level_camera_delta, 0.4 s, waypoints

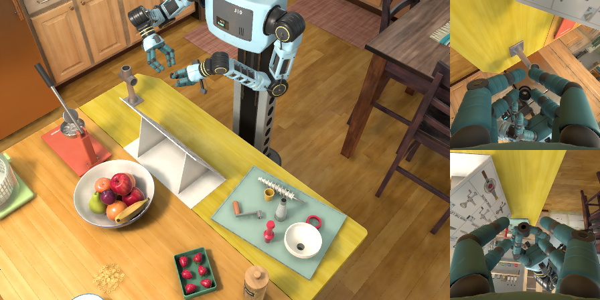R -237 1127 1374, 47 70 -53, 69 9 72, 40, tips 19 -28 131, 19 28 131, -19 28 131, -19 -28 131. L -182 1155 1311, -79 58 19, -57 -57 -59, 3, tips 19 12 128, 19 -7 125, -19 -15 131, -19 15 131. Base. Camera 1360, 1 77 63, 100 -1 0

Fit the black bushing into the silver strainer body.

R500500500500500500501t500500500i500500500m500500500r500499500 L500500500500500500497t500475484i500532473m500544466r500456466 B502486501
